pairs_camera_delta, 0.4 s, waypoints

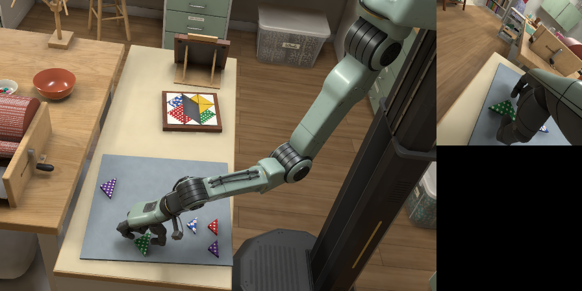R -220 277 1337, -12 72 68, -98 -21 4, 28, tips 22 24 129, 22 89 131, 8 53 89, -13 48 80. Base. Camera 1169, 13 -72 -68

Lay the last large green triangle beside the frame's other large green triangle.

position x=-8 y=+9 z=+9 rotation rx=-0.3 ry=+0.7 rz=+0.7 grip=+1 thumb thumb_x=+0 thumb_y=+0 thumb_z=+0 index index_x=+0 index_y=+0 index_z=+0 middle middle_x=+0 middle_y=+0 middle_z=+0 ring ring_x=+0 ring_y=+0 ring_z=+0 | base forward=+0 left=+0 turn_left=+0.0
